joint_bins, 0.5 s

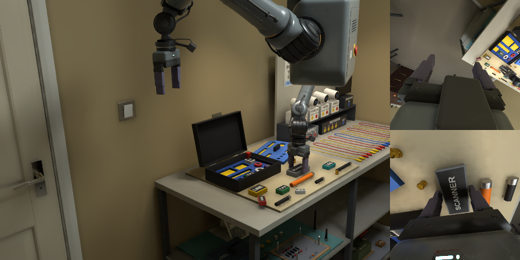R joints 28 69 -102 104 -19 -31 37, 155 -378 36, 0 0 -100, -93 37 0, 65. L joints -38 136 45 113 -72 30 149, 448 291 545, 0 0 -100, 0 -100 0, 94. Torso joints 749. Base. Camera -228 1445 803, 43 -85 -29, -90 -44 -4

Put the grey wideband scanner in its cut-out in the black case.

129 132 129 133 126 127 129 119 128 128 128 128 128 128 128 255 128 128 128 128
